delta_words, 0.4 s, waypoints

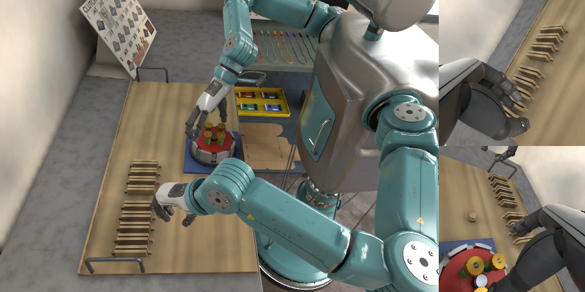R 15 569 619, -2 100 -3, -72 -4 -70, 96, tips 15 -12 123, 23 102 126, 7 106 125. L -45 576 337, 0 100 -1, 91 0 -41, 25, tips 15 -27 124, 24 -67 125, 6 -67 125. Base. Camera 1552, 6 72 69, 100 -8 0

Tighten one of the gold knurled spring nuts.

R left 1 up 2 ccw 8 close 23t500517502i500491500m500485501 L open 1t500500500i500500500m500500500 B500500500
